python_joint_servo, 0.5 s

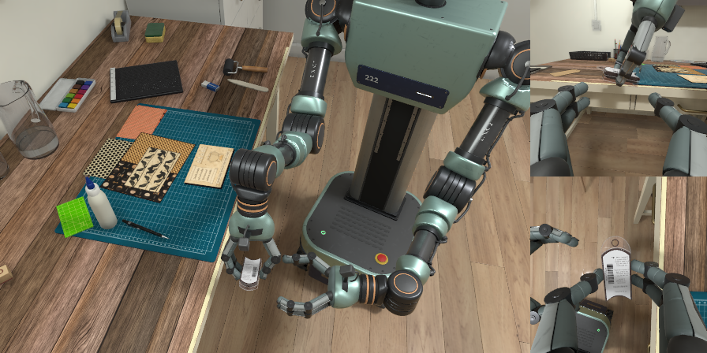R joints 48 -12 74 -3 -101 75, 690 -109 62, 36 15 -92, 38 -93 0, 34, tips 0 -27 145, 12 23 146, -12 23 146. L joints 31 -6 63 81 -65 4, 665 -34 48, 38 -93 -3, -93 -38 -2, 84, tips 0 52 145, 12 -50 147, -12 -49 146. Torso joints 533. Camera 1040 124 833, -58 -33 -75, -49 87 0
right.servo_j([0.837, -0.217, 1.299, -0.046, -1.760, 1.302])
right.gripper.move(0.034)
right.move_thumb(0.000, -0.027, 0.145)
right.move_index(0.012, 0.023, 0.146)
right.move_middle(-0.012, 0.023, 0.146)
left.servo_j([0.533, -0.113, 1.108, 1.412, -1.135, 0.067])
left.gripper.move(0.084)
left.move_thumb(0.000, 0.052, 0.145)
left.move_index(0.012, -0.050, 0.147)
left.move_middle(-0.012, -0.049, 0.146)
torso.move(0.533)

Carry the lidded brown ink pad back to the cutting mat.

right.servo_j([0.852, -0.212, 1.275, -0.038, -1.769, 1.260])
right.gripper.move(0.019)
right.move_thumb(0.000, -0.018, 0.143)
right.move_index(0.012, 0.015, 0.144)
right.move_middle(-0.012, 0.016, 0.145)
left.servo_j([0.547, -0.111, 1.086, 1.420, -1.144, 0.129])
left.gripper.move(0.074)
left.move_thumb(0.000, 0.044, 0.145)
left.move_index(0.012, -0.042, 0.147)
left.move_middle(-0.012, -0.040, 0.146)
